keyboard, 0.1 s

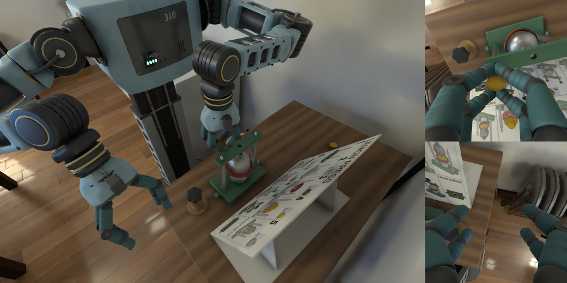R -156 360 144, 39 86 -31, -62 0 -78, 69, tips 19 -43 131, 19 42 131, -19 43 131, -19 -42 131. L -6 382 343, 0 100 0, 91 0 41, 0, tips 19 3 130, 19 -6 131, -19 -4 130, -19 5 131. Base. Camera 620, -5 73 68, 100 7 0

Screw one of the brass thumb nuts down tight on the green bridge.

R> x1 L> f1
